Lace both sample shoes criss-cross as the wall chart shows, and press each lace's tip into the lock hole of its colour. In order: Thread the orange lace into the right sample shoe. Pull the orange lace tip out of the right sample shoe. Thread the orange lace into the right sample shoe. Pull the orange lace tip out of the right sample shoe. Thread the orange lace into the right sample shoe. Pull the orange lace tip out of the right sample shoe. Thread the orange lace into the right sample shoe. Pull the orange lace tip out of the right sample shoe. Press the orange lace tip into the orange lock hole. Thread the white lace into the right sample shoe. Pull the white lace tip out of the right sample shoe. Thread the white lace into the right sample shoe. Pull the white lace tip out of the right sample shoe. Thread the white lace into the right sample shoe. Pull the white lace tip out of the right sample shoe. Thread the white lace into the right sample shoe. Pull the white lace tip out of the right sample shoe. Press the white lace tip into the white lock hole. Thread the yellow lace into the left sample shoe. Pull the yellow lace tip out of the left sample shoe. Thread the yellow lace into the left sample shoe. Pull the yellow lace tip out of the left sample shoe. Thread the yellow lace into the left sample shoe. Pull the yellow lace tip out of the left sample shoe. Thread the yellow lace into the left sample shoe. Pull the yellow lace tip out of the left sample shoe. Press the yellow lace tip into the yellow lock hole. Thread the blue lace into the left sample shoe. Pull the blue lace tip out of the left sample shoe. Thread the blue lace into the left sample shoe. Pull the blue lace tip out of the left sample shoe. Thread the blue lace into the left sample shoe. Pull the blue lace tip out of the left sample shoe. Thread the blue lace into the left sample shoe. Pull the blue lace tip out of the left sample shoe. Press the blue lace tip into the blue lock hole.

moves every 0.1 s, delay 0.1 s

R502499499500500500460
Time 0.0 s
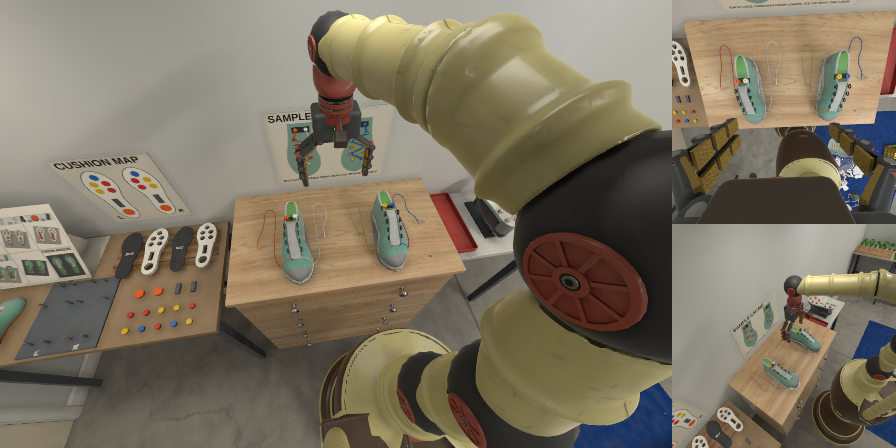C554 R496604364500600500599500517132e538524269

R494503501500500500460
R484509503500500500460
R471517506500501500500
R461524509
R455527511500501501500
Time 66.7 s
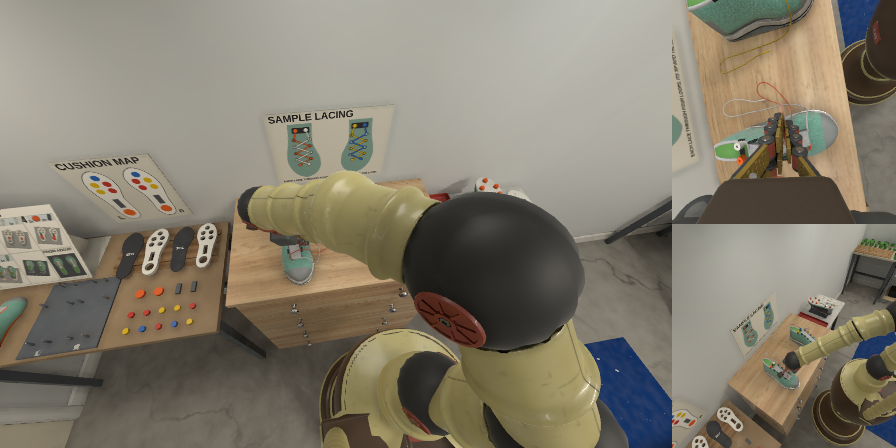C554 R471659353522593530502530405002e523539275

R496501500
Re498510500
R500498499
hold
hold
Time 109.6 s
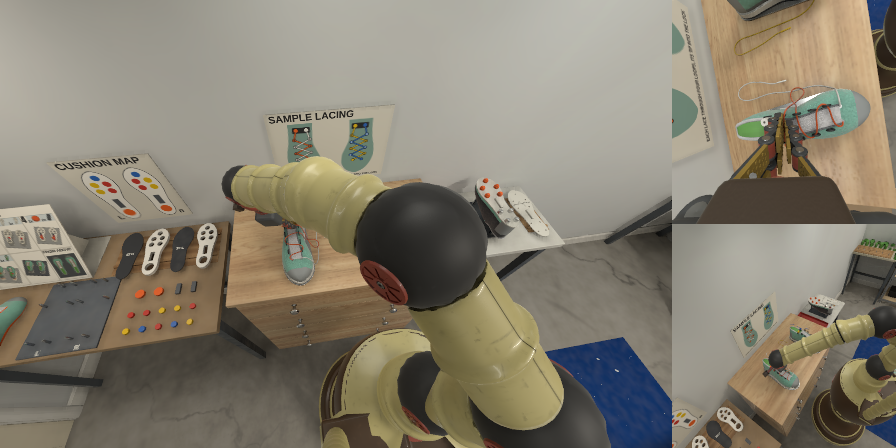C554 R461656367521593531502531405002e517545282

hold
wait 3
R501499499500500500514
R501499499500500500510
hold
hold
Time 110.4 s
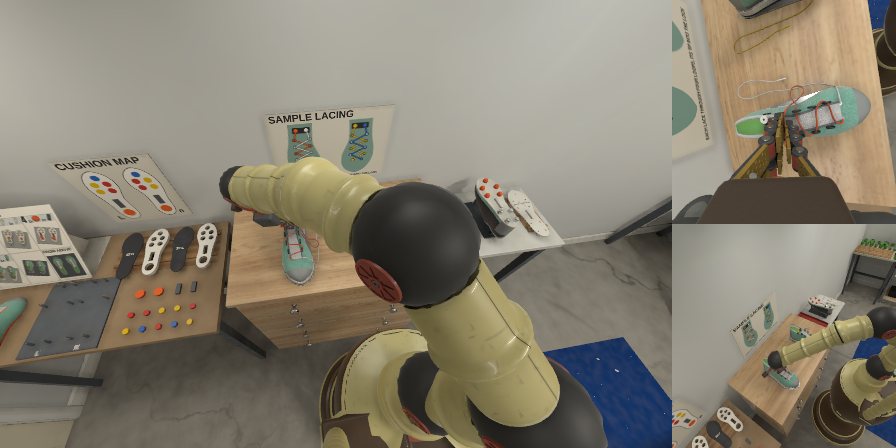C554 R460656366521593531502531405002e516545282

hold
hold
hold
hold
R500493498500500498500
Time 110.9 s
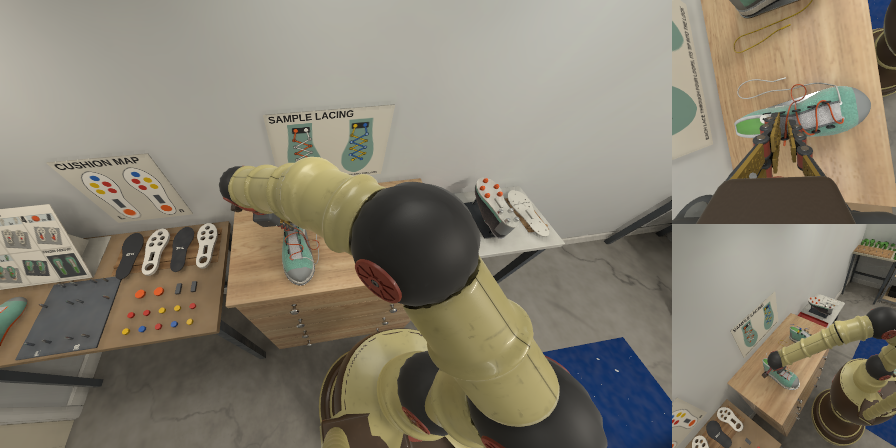C554 R460656366521593531502531405012e517545282

R496485495500500494500
R490483496500501485500
R485490498500501474500
R483497501500501468500
R485500502500501470500
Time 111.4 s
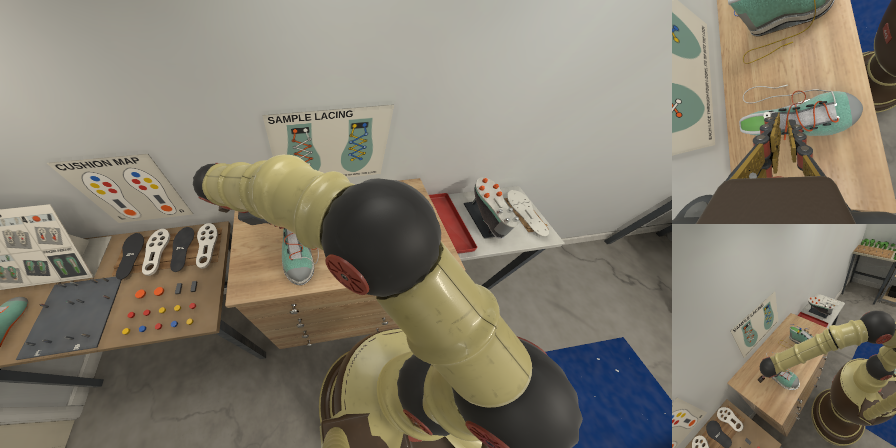C554 R455651366544585530509529405012e499552290

R491500501500501478500
R498499498501501488500
R501498497501500495500
Re494524501
Re496523501
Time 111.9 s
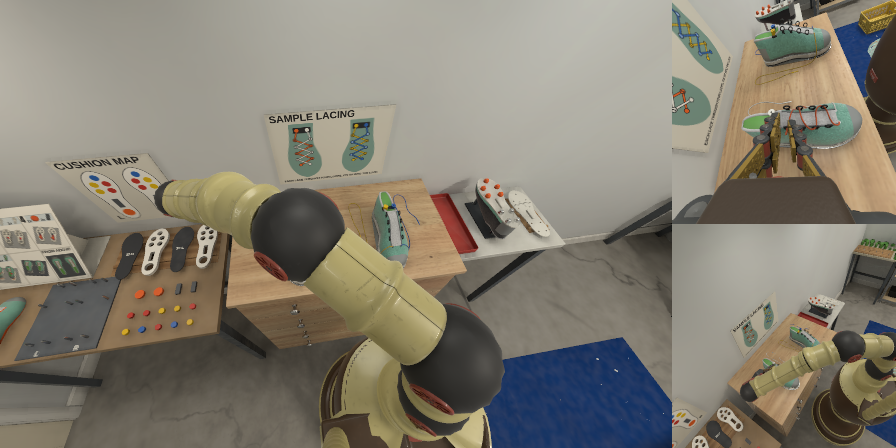C554 R452651365565570530515526405012e488559293

R500500501
hold
hold
hold
hold
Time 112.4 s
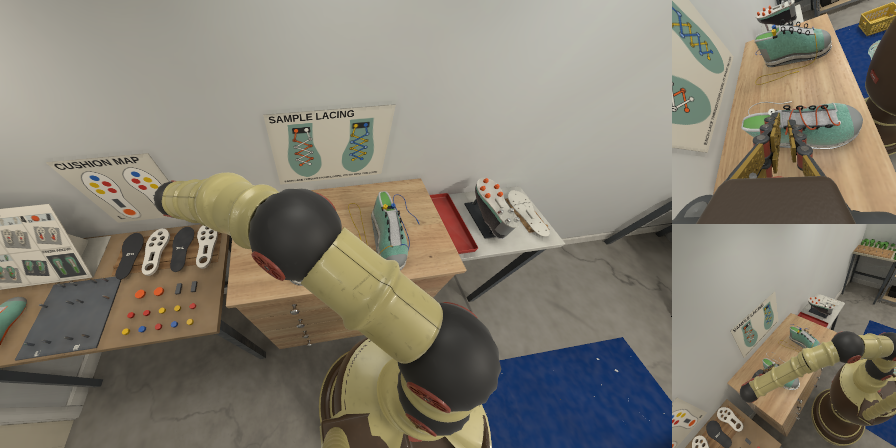C554 R452652366565570530516526405012e488559293

R499502499499505496500
R497505501499511492500
R495509502499513489500
R496509503499513488500
R498508501500512488500
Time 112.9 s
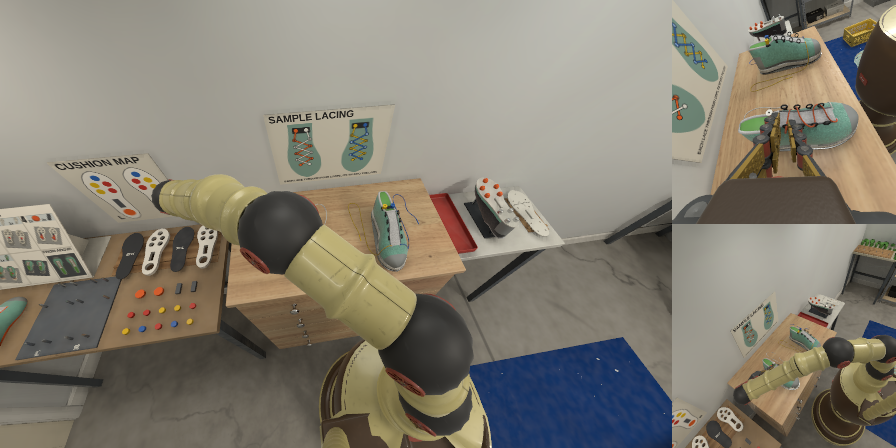C554 R450654366576562519505524403012e478571301

R499507500501511489500
R502506499501508492500
R506505499500504495500
R509503500
R509502499
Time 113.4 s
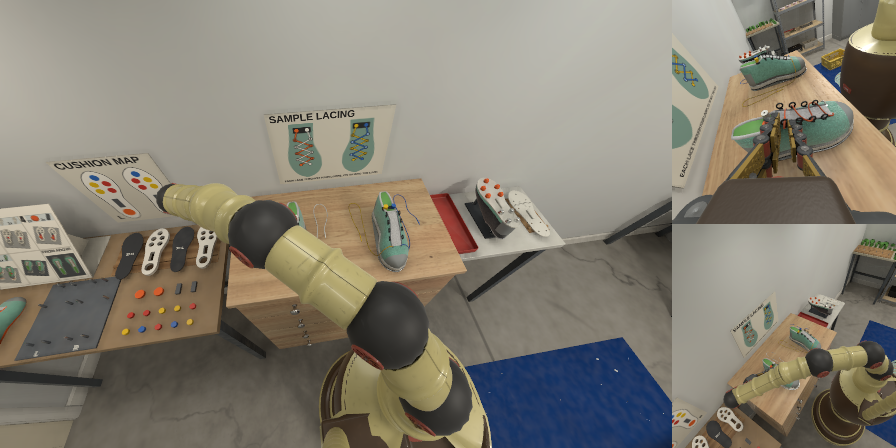C554 R450658366586550507495524403012e472581307

R506500499
hold
hold
hold
hold
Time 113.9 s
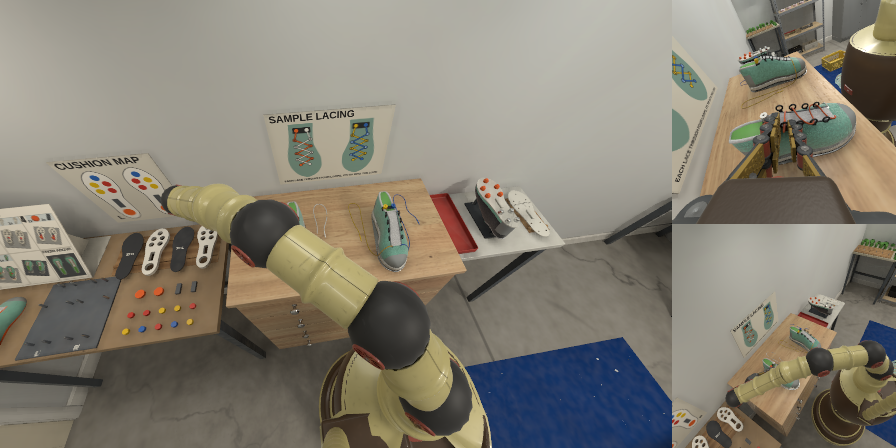C554 R451659367586550508495524403012e472580307

R502499499500500501488
hold
hold
hold
hold
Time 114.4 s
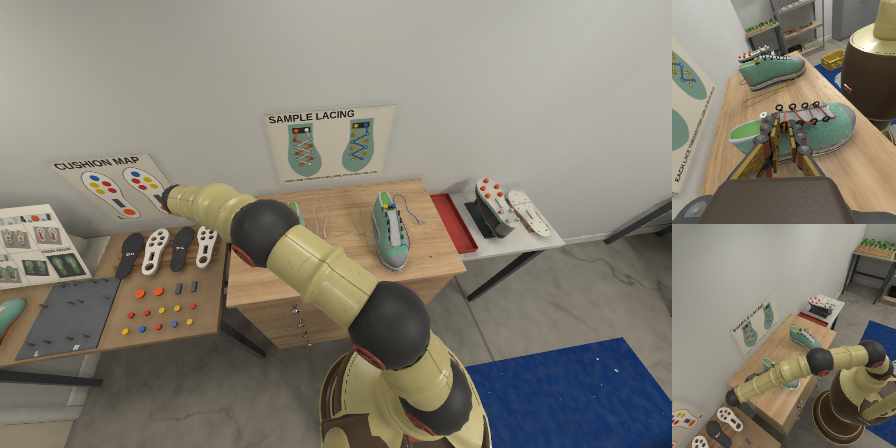C554 R451659367586551507495524403011e472580307

hold
hold
hold
R501498499
R499497499
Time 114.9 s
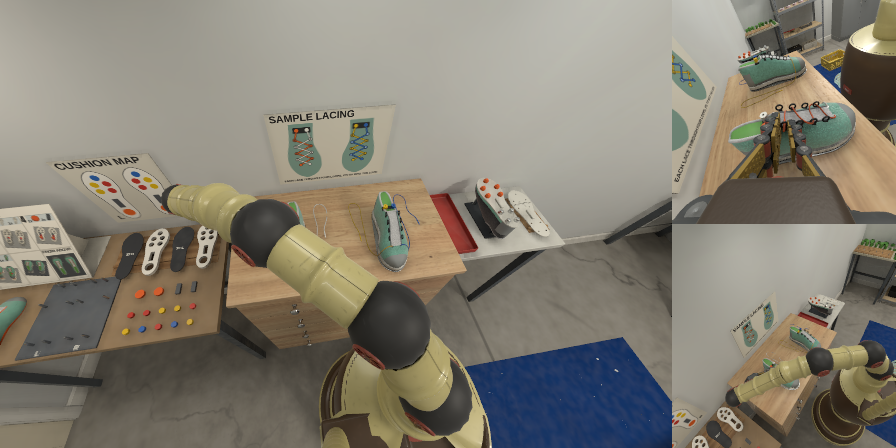C554 R451659367586551507494523403010e472580307

R496495500
R491494500
R486495500
R484495500
R487496500
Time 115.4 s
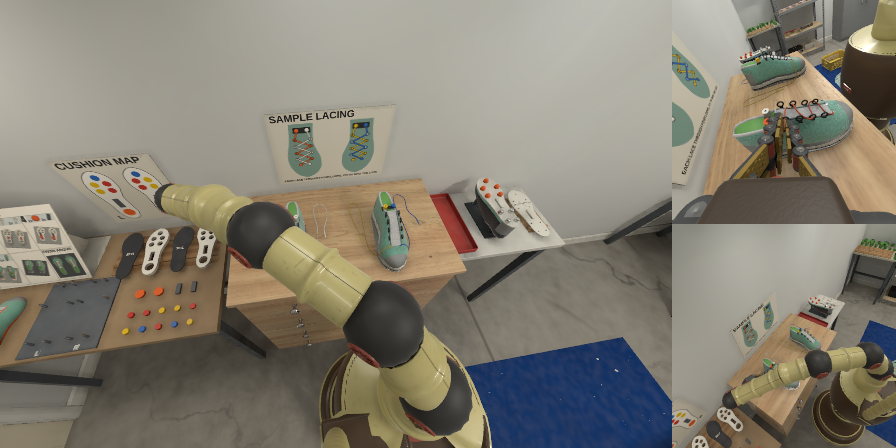C554 R446658367586550508495524403003e469583308

hold
hold
hold
hold
R501499499
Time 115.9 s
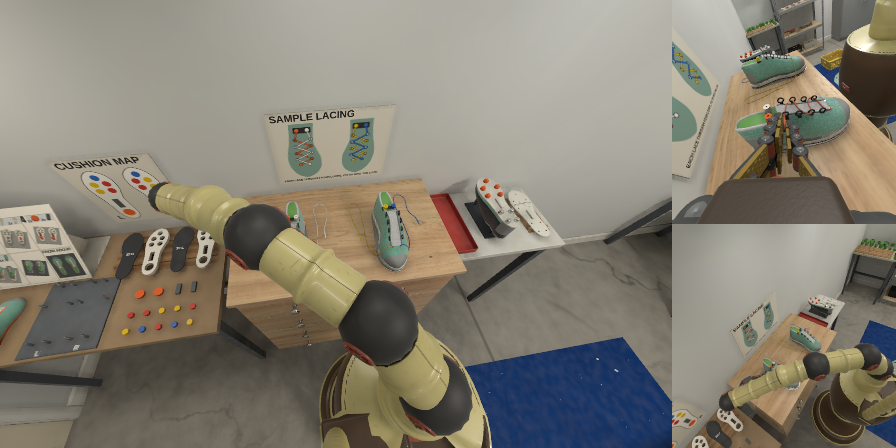C554 R444657367586551508495524403003e468584308

R499497499500499500500
R492489497499493504500
R484478496497485510500
R479466494493478513500
R479461493489475512500
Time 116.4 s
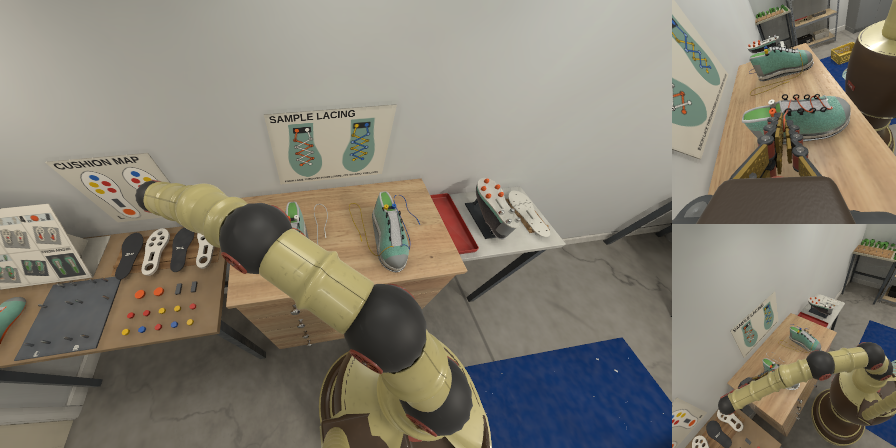C554 R439650366578560520511519402003e472574300

R483459494484474509500
R487459496480473505500
R491459497479473503500
R492459496480473502500
R492458495482472502500
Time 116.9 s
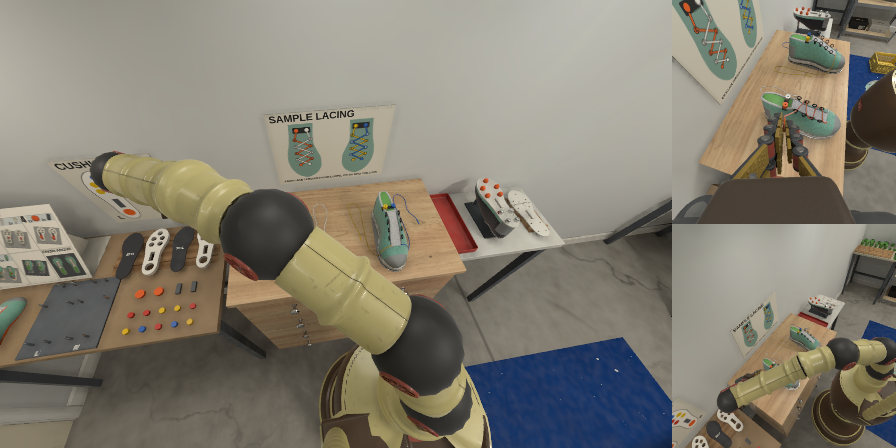C554 R431629364558575530555491417003e482557292

R492458494483471501500
R492458495484470501500
R493459495485469500500
R492459496487469500500
R492459495489468500500
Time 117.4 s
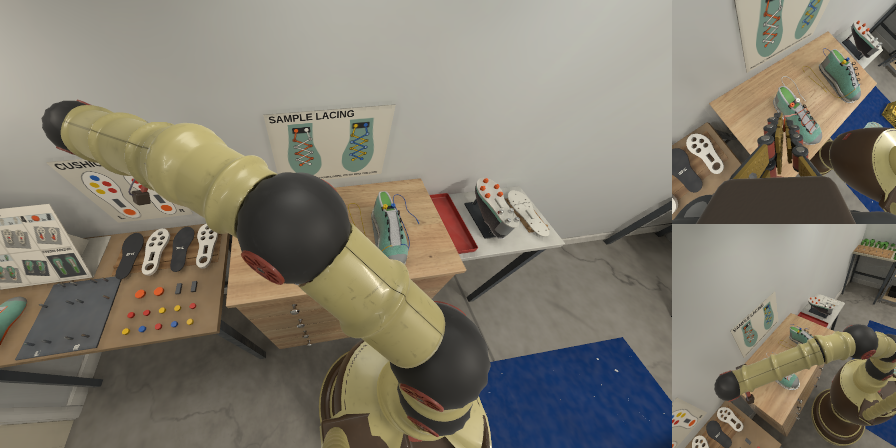C554 R426609362540585535589474462003e491546287

R492459496490468500500
R493461498492469500500
R494472508494476500500
R495484520497485500500
R496497528
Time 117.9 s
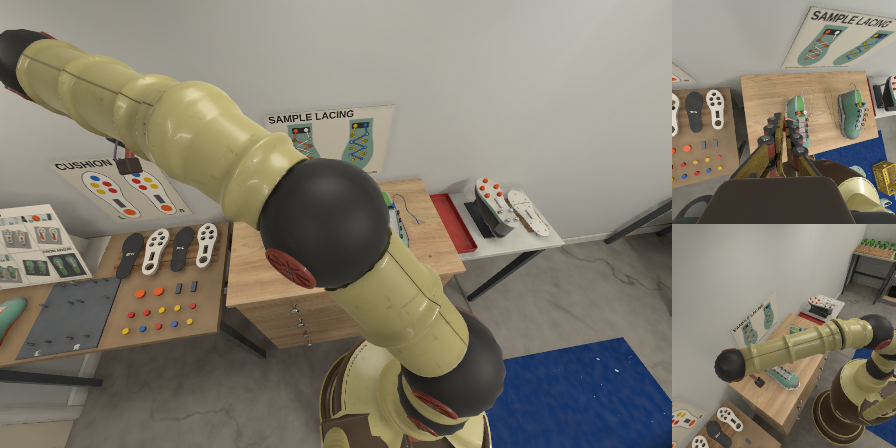C554 R421593365523590538596472509003e496541286

R498504528500498500500
R503516519500499502500
R508527506500499505500
R514542494500499508500
R516552486499498509500
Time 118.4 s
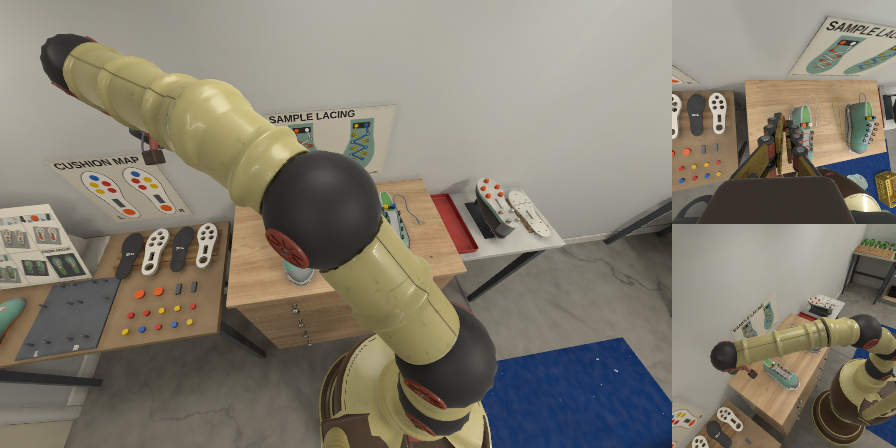C554 R423604373518591538597477511003e500542287

R517560484498498510500
R516562484498498510500
R516562484498499510500
R516561481498499509500
R516557477498499508500
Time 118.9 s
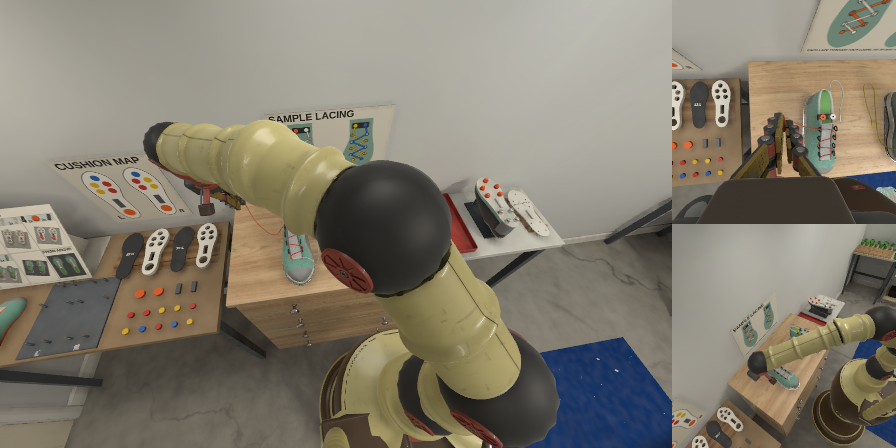C554 R430637366501593536599493514003e511540282

R516554473499499506500
R515550471499499504500
R515547469499499503500
R514544468
R513543466
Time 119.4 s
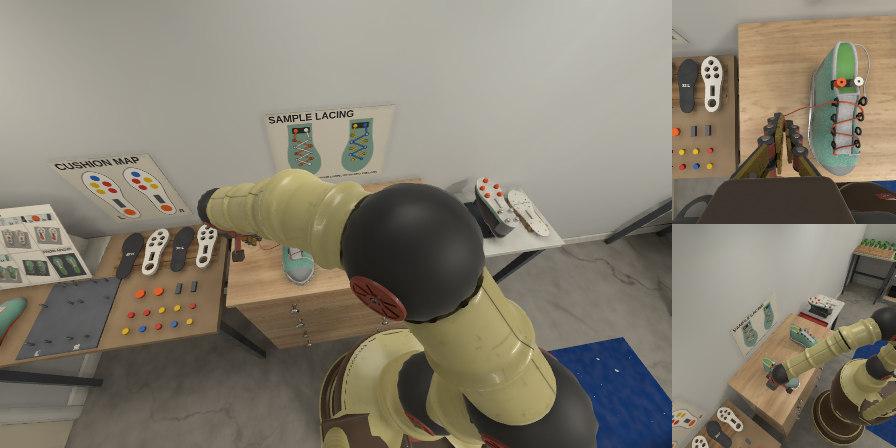C554 R436663352494594535599500516003e515542277

R513541465
R513539465
R512531468
R510523471
R507513474
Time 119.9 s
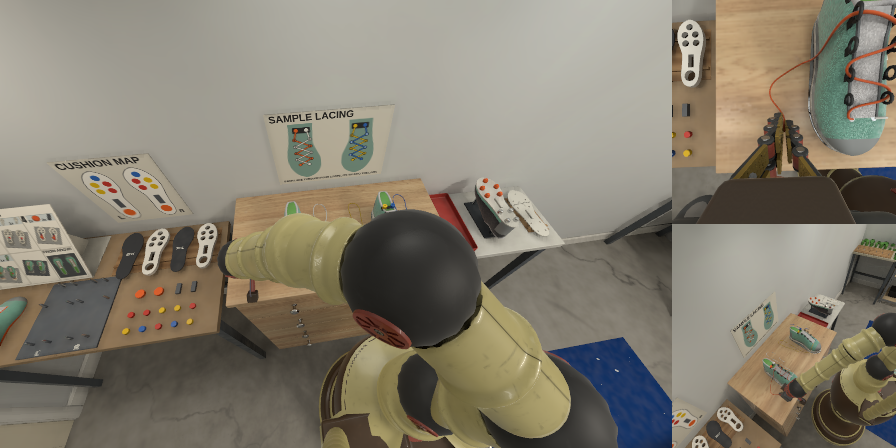C554 R442682335494594535599500516003e514546274

R505507477499500500514
R504502485499500500512
hold
R501500499
hold
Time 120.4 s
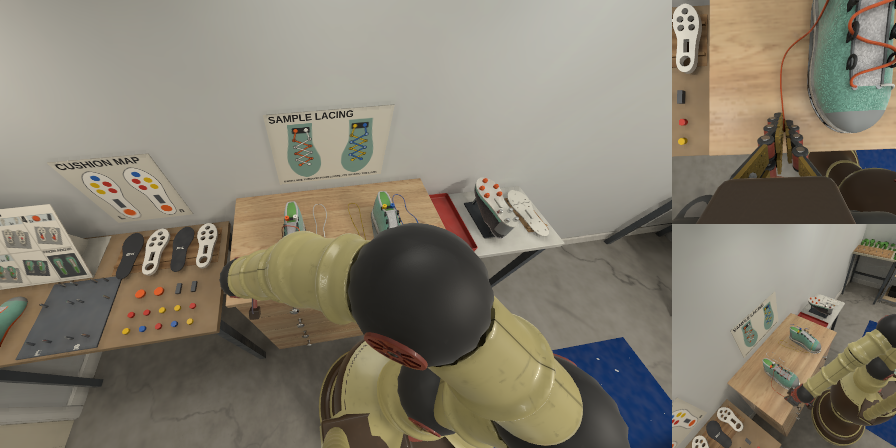C554 R443684329494594534599500516008e515546272

hold
hold
hold
R501498501499500500500
R500497508491500499500e490502512
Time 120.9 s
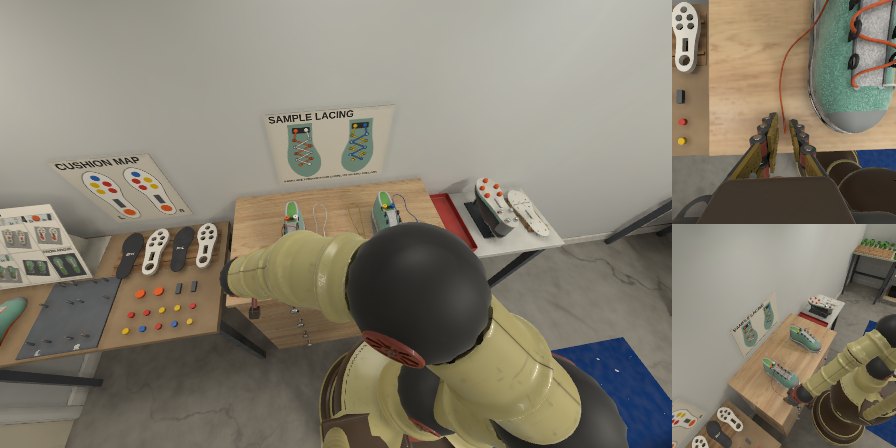C554 R443684329494594534599500516018e515546272

R499496515483500497500
R498496520478500496500
R497498520479500497500
R498499514485500498500
R500499506492500499500
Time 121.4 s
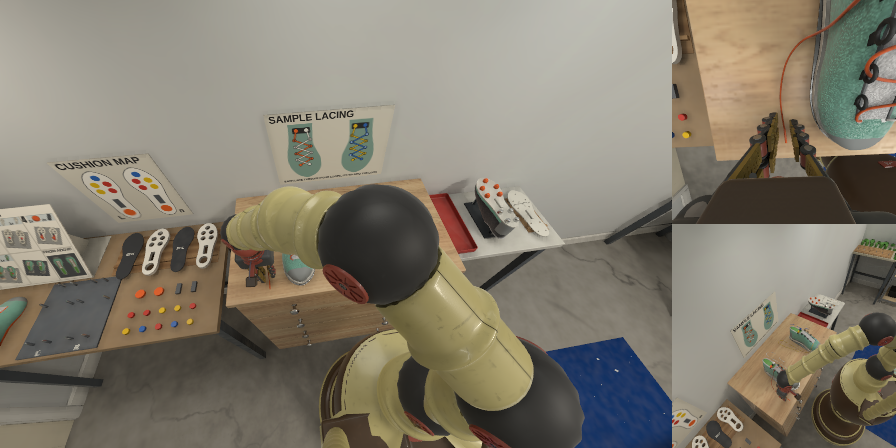C554 R442683337500600503599500516018e508548285

R502499499
R502498499
hold
hold
hold
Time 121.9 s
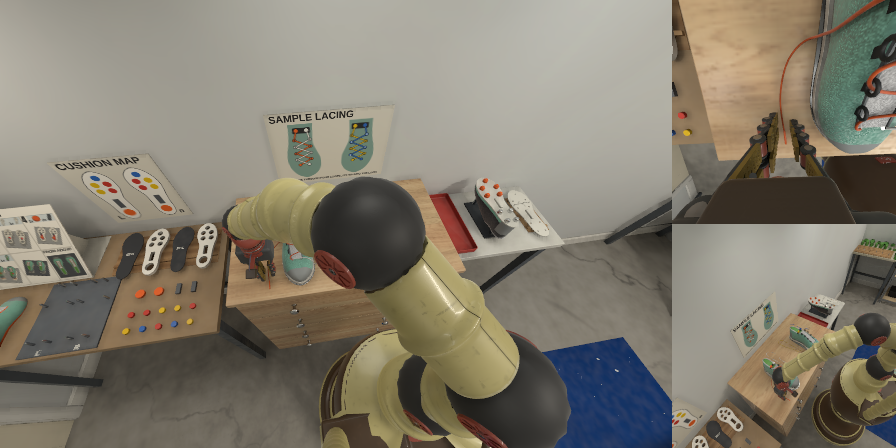C554 R441683338500600500599500516018e507548287

hold
hold
hold
hold
hold
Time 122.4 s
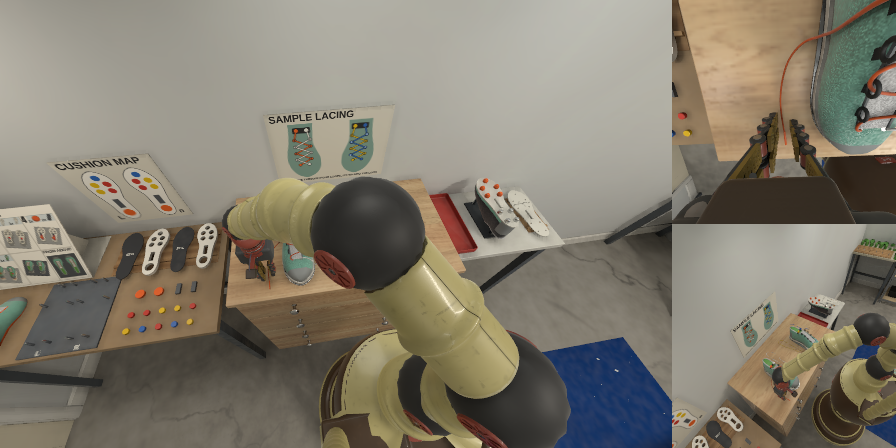C554 R442683338500600501599500516018e507548287

hold
hold
hold
hold
hold
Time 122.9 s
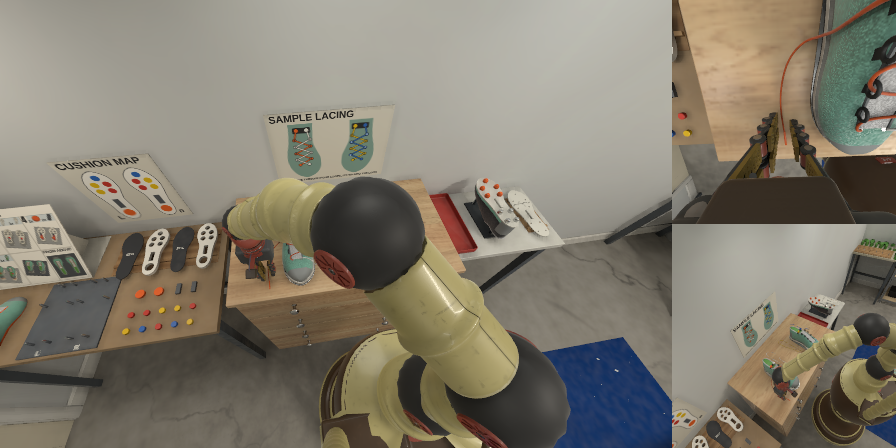C554 R442683338500600501599500516018e507548287

hold
R502504495500497500500
R503509491500494500500
R503511492500495500500
R502508497500498501500
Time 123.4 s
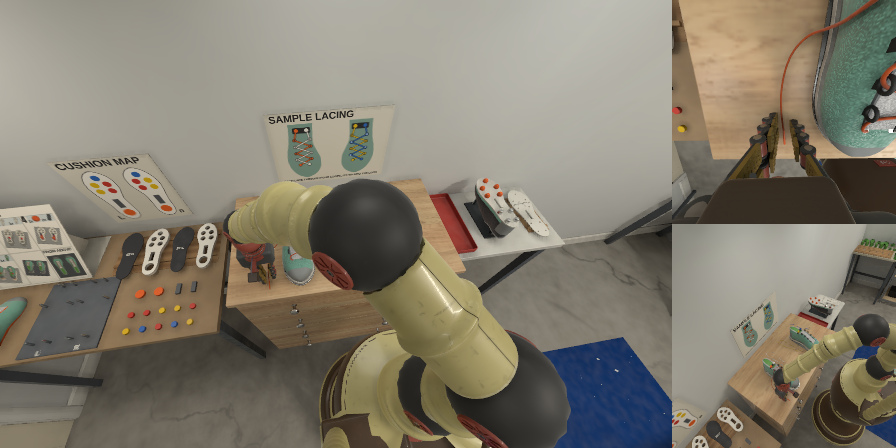C554 R442686335500600501598500521018e506549286

R502505499
R502503499500500500491
R502503499500500500491
R502503499500500500491
hold
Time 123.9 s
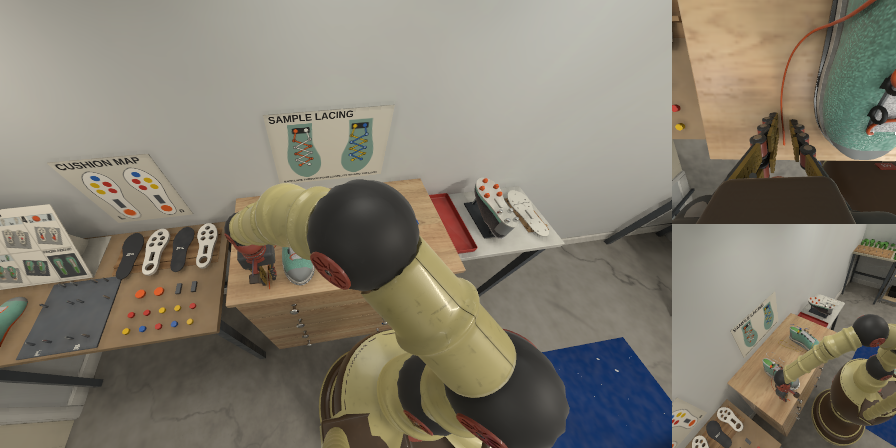C554 R442687336500600500598500522013e506549287

R501502499500500500487
hold
R502501499
hold
hold
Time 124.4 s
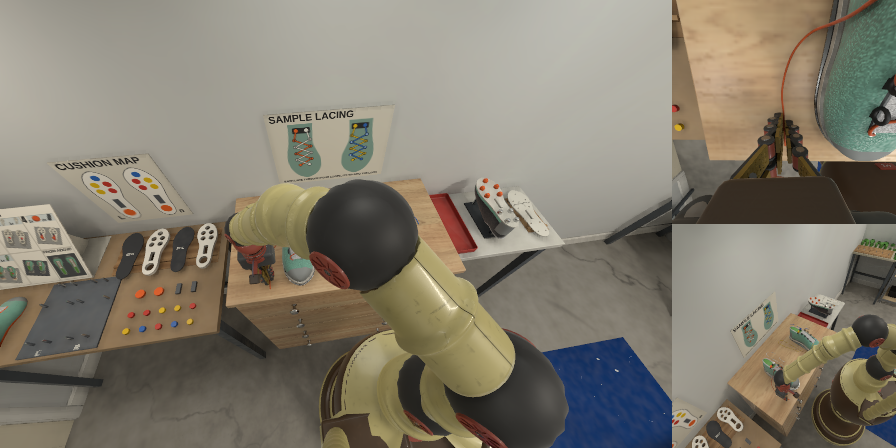C554 R442687336500600500598500522002e506549287

hold
hold
hold
R502490500500499501500
R502479501501497503500
R503468507504492510500
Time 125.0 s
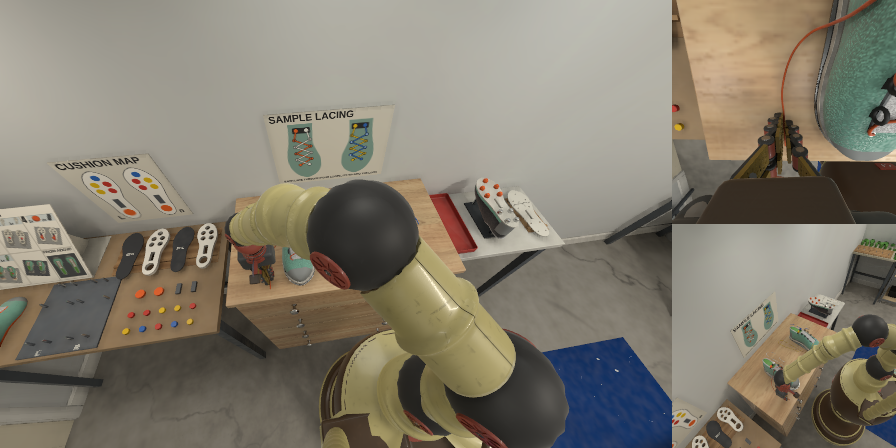C554 R442685336499600500597501523002e508547285

R506466512507487517500
R507465515509483522500
R507467516511482522500
R507469518512483521500
R507472518513484520500
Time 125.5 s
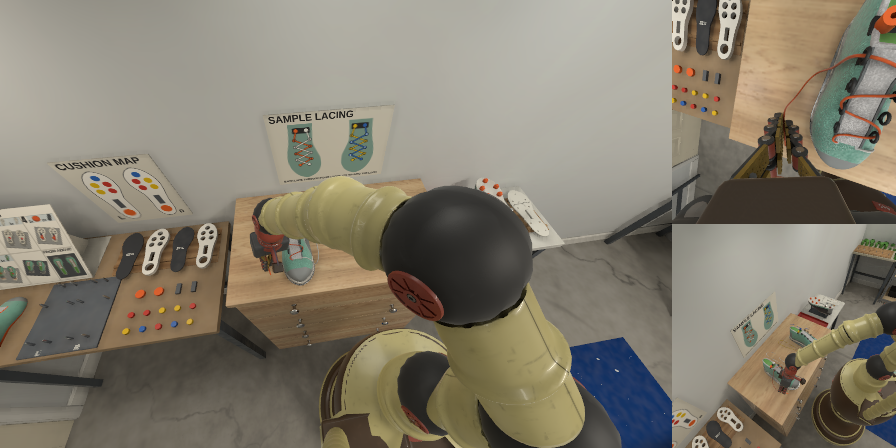C554 R444669343466593510584526548002e528542274

R508474518515485520500
R509475518517486520500
R511477519518486520500
R512479522520486520500
R512481523521487521500
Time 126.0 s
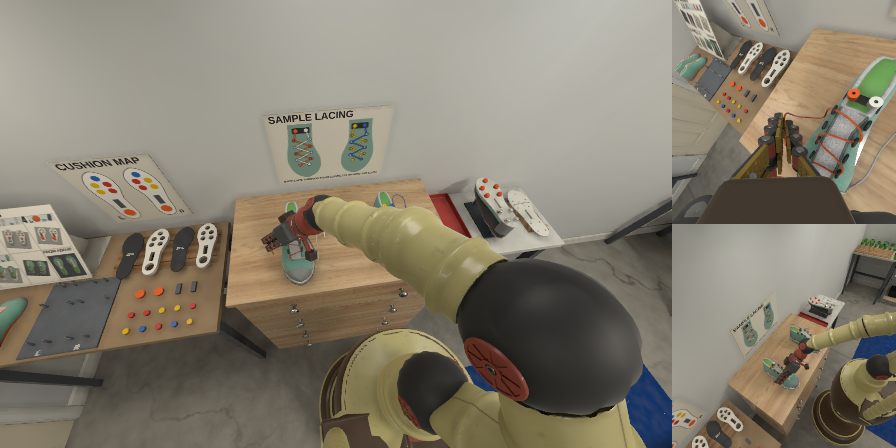C554 R447656353432571519556534576002e541555262

R512482524523488521500e503527499
R512482525524490521500e497514514
R512483526525492520500e494508526
R513486526524494519500e494511532
R514491526520496517500e493510539
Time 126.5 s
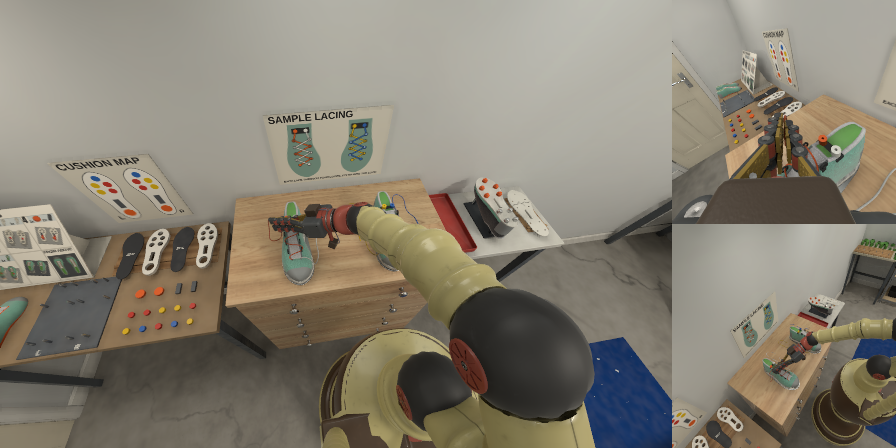C554 R453647365409532526531513594002e541564268

R513498524515497513500
R510506520
R507511513
R504507505
R503503500
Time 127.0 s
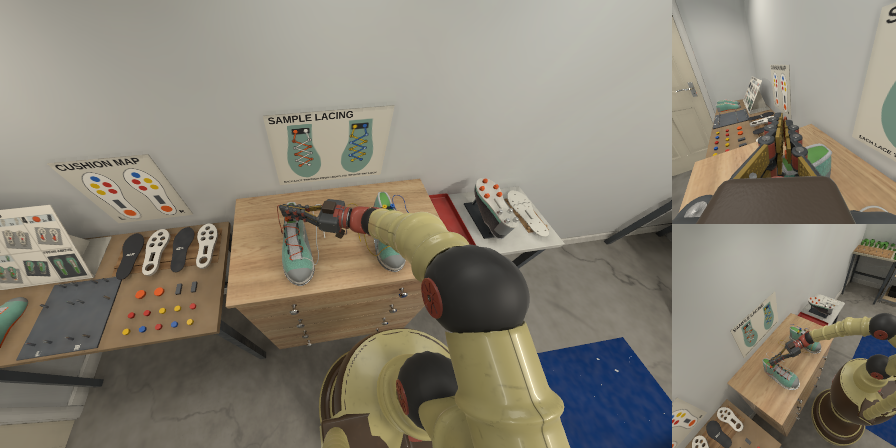C554 R459649375404513526527501596002e540570281

hold
R501500499
hold
hold
hold
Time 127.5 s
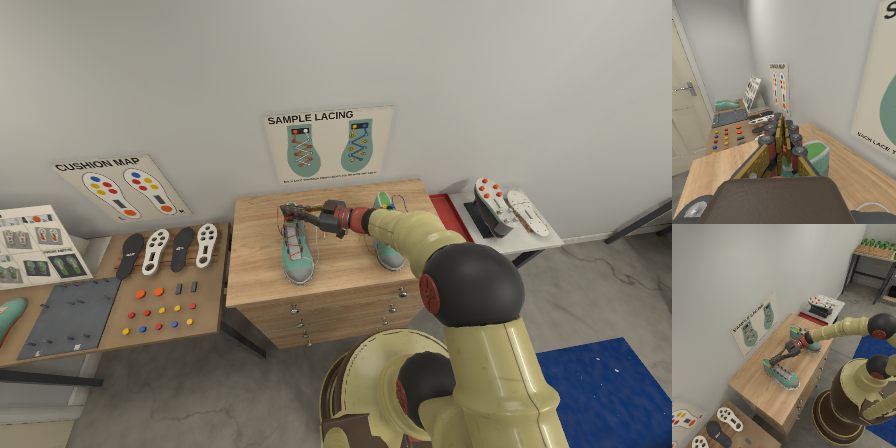C554 R459649375405514527527501596002e539570281

hold
hold
hold
hold
hold
